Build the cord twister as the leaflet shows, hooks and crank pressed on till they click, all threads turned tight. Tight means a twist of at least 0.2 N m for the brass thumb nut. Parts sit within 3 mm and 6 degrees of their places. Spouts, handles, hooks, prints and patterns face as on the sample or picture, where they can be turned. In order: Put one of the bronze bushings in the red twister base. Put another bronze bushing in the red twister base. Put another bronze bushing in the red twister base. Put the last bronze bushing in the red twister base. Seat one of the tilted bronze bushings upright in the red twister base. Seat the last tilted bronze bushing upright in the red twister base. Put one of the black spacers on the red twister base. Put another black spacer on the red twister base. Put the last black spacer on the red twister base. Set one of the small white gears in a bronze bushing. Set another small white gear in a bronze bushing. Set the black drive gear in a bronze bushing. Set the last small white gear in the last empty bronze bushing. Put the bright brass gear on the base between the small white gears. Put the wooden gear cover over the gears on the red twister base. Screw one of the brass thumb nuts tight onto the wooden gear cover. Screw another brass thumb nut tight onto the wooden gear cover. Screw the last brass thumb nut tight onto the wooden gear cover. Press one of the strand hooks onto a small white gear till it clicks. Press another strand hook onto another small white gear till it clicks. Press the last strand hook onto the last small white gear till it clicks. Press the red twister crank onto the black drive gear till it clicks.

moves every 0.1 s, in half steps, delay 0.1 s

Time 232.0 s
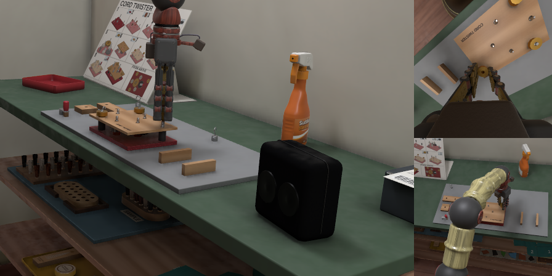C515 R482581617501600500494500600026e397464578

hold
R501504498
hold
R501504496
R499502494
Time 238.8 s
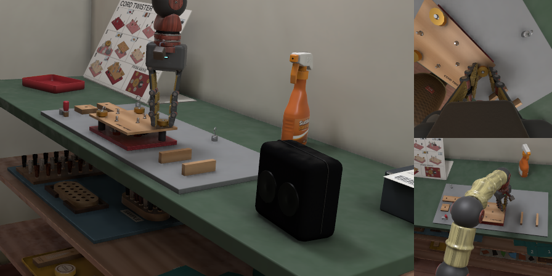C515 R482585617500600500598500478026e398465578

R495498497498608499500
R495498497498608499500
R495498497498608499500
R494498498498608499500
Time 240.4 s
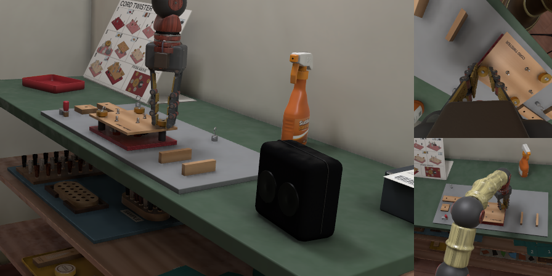C515 R482585617500600501405500533026e398465578

R496498499500600500500
R496498499500562500500
R496498499500522500500
hold
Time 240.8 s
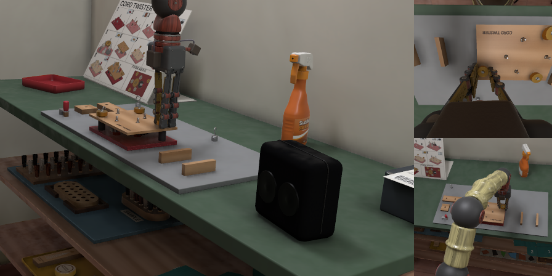C515 R482585617500600501439500579026e398465578

hold
R498496499500500500500
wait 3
R498496499500500500510
R498496499500500500509
hold
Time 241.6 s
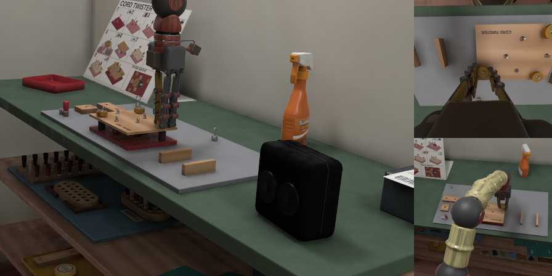C515 R482585617500600501440500580026e398465578

hold
hold
hold
R498498496500496500500
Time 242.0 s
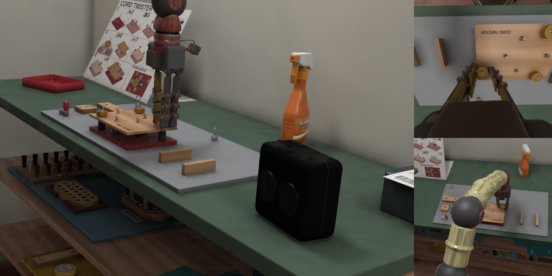C515 R482585617500600501439500580035e398465578

R498498496500462500500
R497498498500420500500
R497498498500396500500
R497498498500392500500
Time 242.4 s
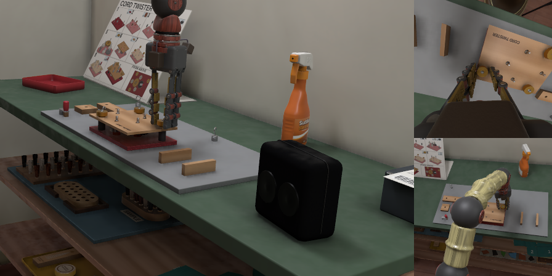C515 R482586617500600500413500550035e398465578

R498496496502392501500
R498496496501390503500
R499496497500390500500
R499496497500390500500
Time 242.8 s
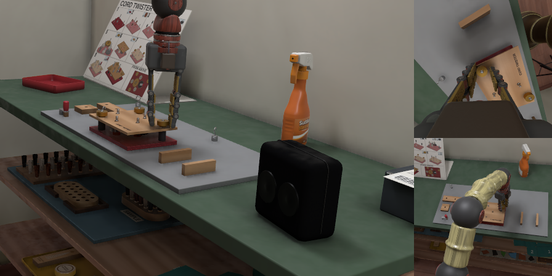C515 R482586617499600500404500470035e399465578

R498496496502390501500
R499498497502392501500
R499498497500392500500
R499496497500390500500
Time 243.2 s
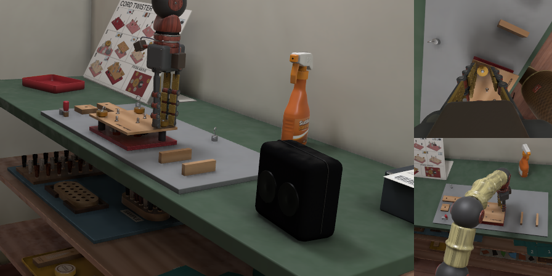C515 R482586617500600500456500410035e399465578

R499496497500390500500
R499496497500392500500
R499498497501392503500
R499498497501390503500
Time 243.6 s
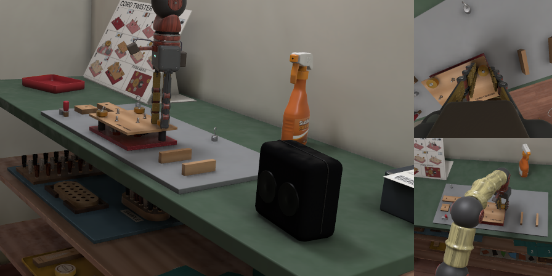C515 R482585617500600500536500407035e398465578

R499498497500390500500
R498496496500390500500
R498496496502390501500
R499496497502392501500
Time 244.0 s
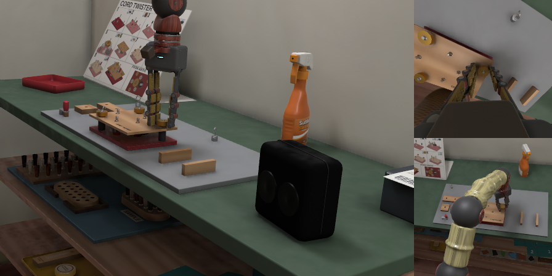C515 R482586617500600499593500464035e399465579

R499498497500392500500
R498496499500390500500
R498496499502390501500
R499496497502390501500
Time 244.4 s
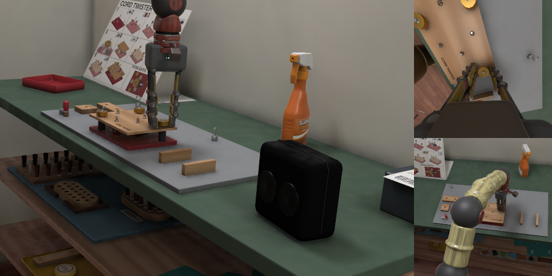C515 R482586617500600499590500544035e399465578

R499498497502392501500
R498498499500392500483
R498496499500390500500
R497496498502392501500
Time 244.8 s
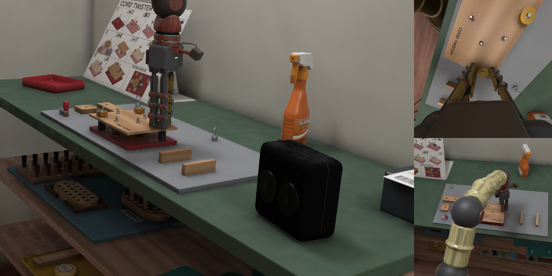C515 R482586617500600500530500596035e399465579

R498496496502428501500
R498496496500472500500
hold
hold
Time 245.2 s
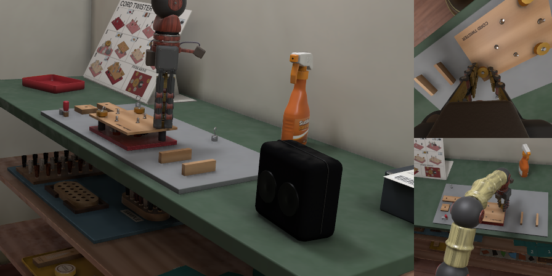C515 R482586617500600500487500599027e398465578

hold
hold
R500496500501546498500
R500496500501592498500
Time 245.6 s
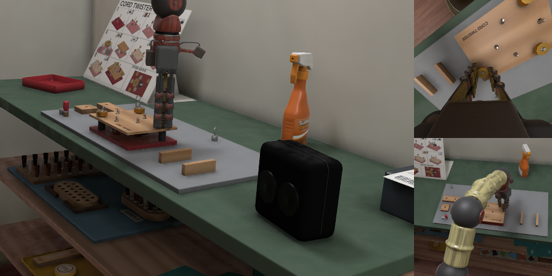C515 R482586617500600500491500600026e398465578

R501496498501608498500
R499496497499608497500
R499496497499610497500
R499496497499610497500
